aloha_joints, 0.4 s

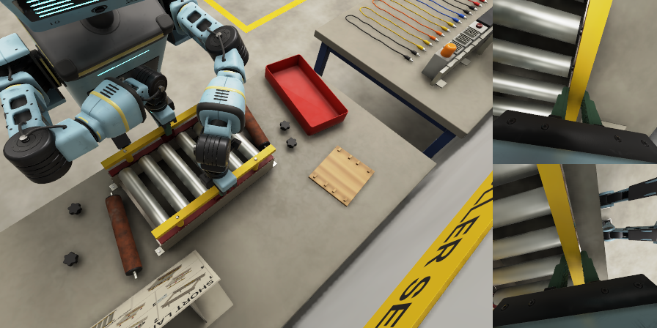R joints 131 14 -92 121 99 -85 16, 335 -2 927, 0 -1 -100, -100 -1 0, 23. L joints 133 -1 -109 53 -68 83 141, 615 1 929, 1 1 -100, 100 0 1, 23. Torso joints 367. Base. Camera 922 -191 1716, -35 34 -87, 65 76 3
[2.321, -0.020, -1.908, 0.925, -1.193, 1.448, 2.455, 0.21, 2.282, 0.241, -1.614, 2.117, 1.733, -1.483, 0.287, 0.21, 0.367, 0.000, 0.000, 0.000]

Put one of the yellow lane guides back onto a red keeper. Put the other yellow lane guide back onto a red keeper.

[2.309, -0.020, -1.914, 0.926, -1.200, 1.434, 2.456, 0.12, 2.272, 0.241, -1.631, 2.117, 1.712, -1.473, 0.286, 0.12, 0.366, 0.000, 0.000, 0.000]
